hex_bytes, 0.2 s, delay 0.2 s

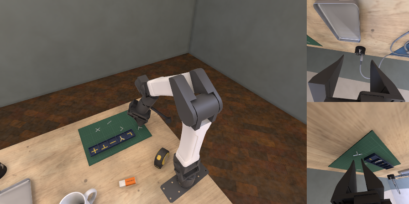R -61 613 518, -50 86 4, -8 0 -100, 19. L -531 523 121, -23 73 65, -94 2 -35, 75. Camera 652, 0 67 74, 100 0 0

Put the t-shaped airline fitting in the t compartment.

83F812853800800800BFD800800800800800800000
